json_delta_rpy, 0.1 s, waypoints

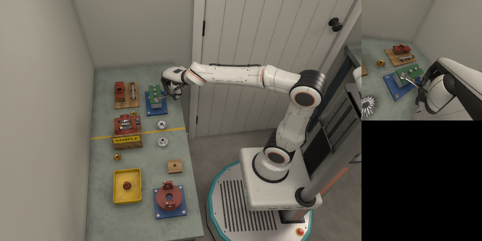R 520 -321 75, 10 -6 -99, 56 -82 10, 0, tips 24 52 155, 26 80 157, 9 64 89, -15 61 80, -31 58 73. Base. Camera 503 617 1147, -2 -59 -81, -100 4 0

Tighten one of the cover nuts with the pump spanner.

{"arm": {"position": {"x": -1.3, "y": 1.9, "z": 0.3}, "rotation": {"roll": 0.0, "pitch": 0.0, "yaw": -1.5}, "thumb": {"thumb_x": 0.8, "thumb_y": 6.1, "thumb_z": -3.0}, "index": {"index_x": 1.0, "index_y": -6.9, "index_z": -3.8}, "middle": {"middle_x": 0.0, "middle_y": 0.0, "middle_z": -0.1}, "ring": {"ring_x": -0.3, "ring_y": 0.3, "ring_z": -0.7}, "little": {"little_x": 0.9, "little_y": -0.2, "little_z": 0.6}}, "base": {"forward": -0.1, "left": -0.2, "turn_left": -0.1}}
